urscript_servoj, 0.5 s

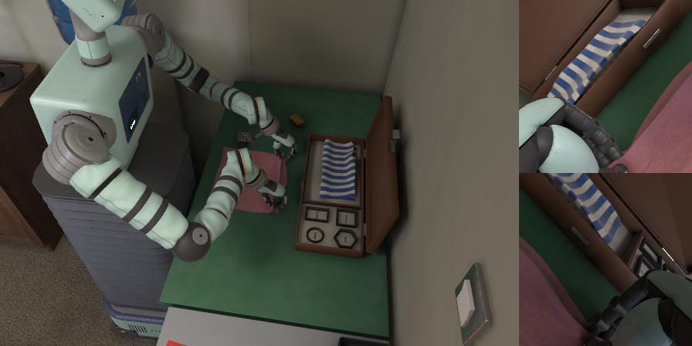R joints 51 23 -71 98 44 -102 118, 447 -13 11, 0 0 -100, 100 -6 0, 1, tips 13 25 103, 18 35 103, 4 41 103. L joints 18 32 -30 109 36 -85 64, 460 187 11, 1 0 -100, -100 7 -1, 2, tips 13 -25 102, 17 -37 101, 4 -43 102. Torso joints 270. Base. Camera 510 -791 1025, -9 66 -75, 99 12 -2
servoj([0.8964, 0.4092, -1.2468, 1.7114, 0.7732, -1.7822, 2.0673]) # right
rq_move(252) # right
set_thumb([0.013, 0.025, 0.103]) # right
set_index([0.018, 0.035, 0.103]) # right
set_middle([0.004, 0.041, 0.103]) # right
servoj([0.3218, 0.5662, -0.5287, 1.9060, 0.6332, -1.4783, 1.1112]) # left
rq_move(249) # left
set_thumb([0.013, -0.025, 0.102]) # left
set_index([0.017, -0.037, 0.101]) # left
set_middle([0.004, -0.043, 0.102]) # left
set_torso([0.270])
set_base([0.000, 0.000, 0.0000])

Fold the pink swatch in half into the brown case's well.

servoj([0.9064, 0.4197, -1.1917, 1.7795, 0.8457, -1.8826, 2.0786]) # right
rq_move(255) # right
set_thumb([0.015, 0.050, 0.094]) # right
set_index([0.015, 0.021, 0.095]) # right
set_middle([0.005, 0.030, 0.100]) # right
servoj([0.3358, 0.5706, -0.4929, 1.9726, 0.7012, -1.5820, 1.1351]) # left
rq_move(255) # left
set_thumb([0.015, -0.048, 0.095]) # left
set_index([0.016, -0.024, 0.096]) # left
set_middle([0.005, -0.033, 0.101]) # left
set_base([0.000, 0.000, -0.0002])
